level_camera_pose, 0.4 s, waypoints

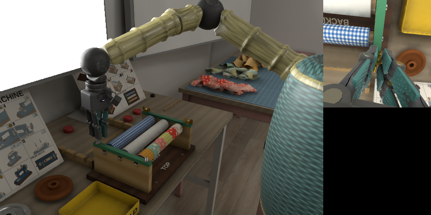R -185 476 844, 0 100 -1, -65 -1 -76, 11. Base. Camera 1394, 2 41 91, 100 -4 0
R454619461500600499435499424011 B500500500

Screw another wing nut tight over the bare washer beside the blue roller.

R453620462499600499435499424007
